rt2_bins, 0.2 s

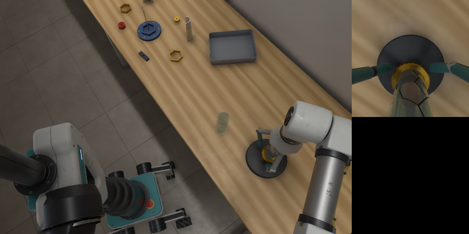R 612 -63 73, 0 0 -100, 42 -91 0, 66, tips 0 -40 200, 34 20 200, -34 20 199. Base. Camera 338 -185 881, 1 40 -92, 96 -28 -11

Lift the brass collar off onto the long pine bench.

0 128 128 128 128 126 43 158 128 128 128 128 128 128 128 128 128 128 128 128
